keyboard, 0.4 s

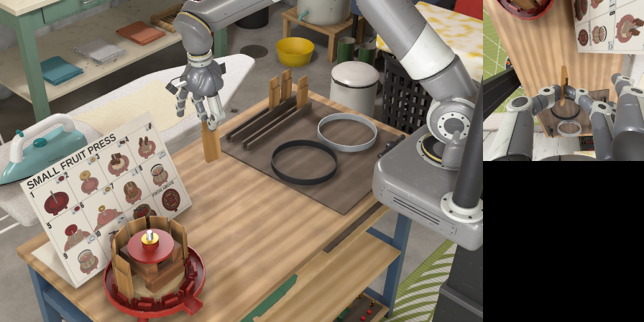R -87 954 1417, 8 100 0, -57 5 82, 2, tips 0 -15 175, 30 96 176, 0 11 177, -30 101 174. Base. Camera 1266, 0 61 79, 100 0 0

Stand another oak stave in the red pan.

> a34 r12 s104 i1 q37 x2
